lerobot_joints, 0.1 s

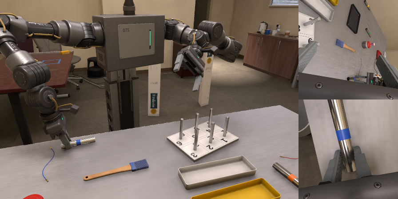R joints -55 113 23 112 -42 10 49, 408 -456 16, 5 25 -97, 98 -19 0, 21. L joints 74 22 -57 114 -64 -32 164, 570 -30 246, 52 -69 -51, -18 -67 72, 110. Torso joints 727. Base. Camera 1117 -521 492, -78 47 -42, 52 86 0
{"right_j1.pos": -54.7, "right_j2.pos": 112.9, "right_j3.pos": 22.7, "right_j4.pos": 111.8, "right_j5.pos": -42.4, "right_j6.pos": 10.0, "right_j7.pos": 49.1, "right_grip.pos": 19, "left_j1.pos": 74.4, "left_j2.pos": 22.0, "left_j3.pos": -57.3, "left_j4.pos": 114.1, "left_j5.pos": -64.5, "left_j6.pos": -31.6, "left_j7.pos": 164.2, "left_grip.pos": 100, "t1.pos": 727.3, "forward.pos": 0.0, "left.pos": 0.0, "turn_left.pos": 0.0}

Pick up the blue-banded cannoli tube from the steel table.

{"right_j1.pos": -53.5, "right_j2.pos": 112.7, "right_j3.pos": 22.6, "right_j4.pos": 112.2, "right_j5.pos": -43.3, "right_j6.pos": 10.3, "right_j7.pos": 49.3, "right_grip.pos": 0, "left_j1.pos": 73.9, "left_j2.pos": 21.9, "left_j3.pos": -57.1, "left_j4.pos": 114.2, "left_j5.pos": -63.7, "left_j6.pos": -32.0, "left_j7.pos": 163.8, "left_grip.pos": 100, "t1.pos": 727.3, "forward.pos": 0.0, "left.pos": 0.0, "turn_left.pos": 0.0}
